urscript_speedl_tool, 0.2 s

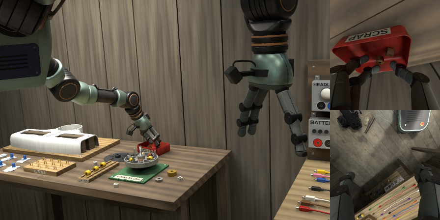R 172 202 671, 0 100 0, -39 0 92, 126, tips 0 -75 146, 12 74 147, -12 74 147. L -84 485 1649, 37 88 30, -59 -4 81, 31, tips 0 19 145, 12 -41 146, -12 -18 147. Base. Camera 1323, -1 21 98, 100 7 0

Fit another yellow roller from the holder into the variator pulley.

speedl(in_tool([0.000, 0.000, 0.000, 0.00, 0.00, 0.00]), a=5) # right
rq_move(0) # right
set_thumb([0.000, 0.000, 0.000]) # right
set_index([0.000, 0.000, 0.000]) # right
set_middle([0.000, 0.000, 0.000]) # right
speedl(in_tool([-0.026, 0.001, -0.048, 0.01, 0.02, 0.02]), a=5) # left
rq_move(192) # left
set_thumb([0.000, 0.000, 0.000]) # left
set_index([0.000, 0.000, 0.000]) # left
set_middle([0.000, 0.000, 0.000]) # left
set_base([0.000, 0.000, 0.00])
